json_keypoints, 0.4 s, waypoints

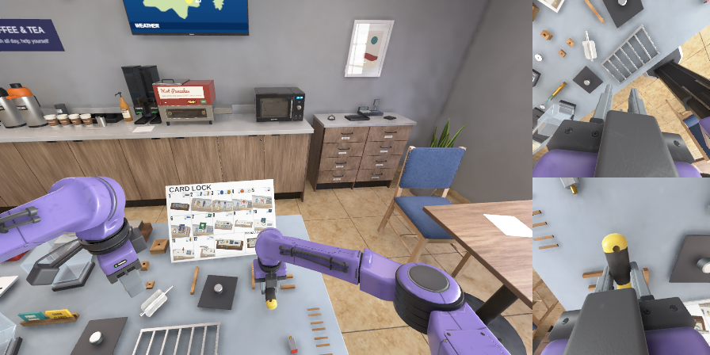R 528 12 58, 1 0 -100, -16 99 0, 32. L 381 290 307, 0 0 -100, -69 -72 1, 30. Base. Head 2 32. Camera 140 5 718, 85 4 -53, 4 -100 0
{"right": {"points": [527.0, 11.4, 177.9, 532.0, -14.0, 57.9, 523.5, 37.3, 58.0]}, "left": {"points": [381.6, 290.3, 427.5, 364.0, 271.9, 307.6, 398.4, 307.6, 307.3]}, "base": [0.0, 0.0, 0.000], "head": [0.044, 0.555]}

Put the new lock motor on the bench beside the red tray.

{"right": {"points": [482.9, -81.4, 264.8, 476.7, -100.9, 144.7, 491.0, -61.4, 144.9]}, "left": {"points": [385.6, 181.7, 354.7, 373.4, 157.0, 234.6, 398.1, 206.8, 234.8]}, "base": [0.1, 0.0, 0.000]}
